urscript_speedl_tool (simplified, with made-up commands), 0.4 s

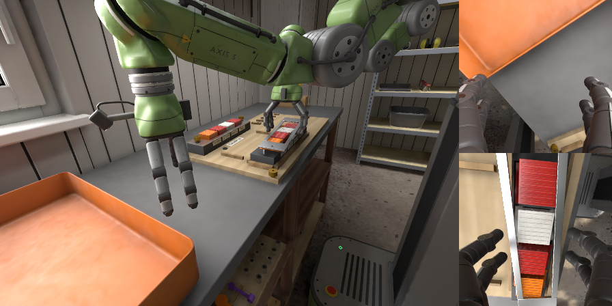R 174 216 675, -1 100 1, 89 1 -46, 86, tips 19 -51 146, 18 51 147, -18 51 146, -18 -51 147. L -113 185 318, 0 100 0, -38 0 92, 126, tips 18 74 147, 18 -74 147, -18 -74 147, -18 74 147. Base. Camera 1152, -2 40 92, 100 6 0

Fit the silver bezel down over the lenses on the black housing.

right: speedl(in_tool([-0.001, 0.000, 0.010, 0.05, 0.00, 0.00]), a=5)
right: rq_move(81)
right: set_thumb([0.000, 0.000, 0.000])
right: set_index([0.000, 0.000, 0.000])
right: set_middle([0.000, 0.000, 0.000])
right: set_ring([0.000, 0.000, 0.000])
left: speedl(in_tool([0.000, 0.000, 0.000, 0.00, 0.00, 0.00]), a=5)
left: rq_move(0)
left: set_thumb([0.000, 0.000, 0.000])
left: set_index([0.000, 0.000, 0.000])
left: set_middle([0.000, 0.000, 0.000])
left: set_ring([0.000, 0.000, 0.000])
set_base([0.000, 0.000, 0.000])
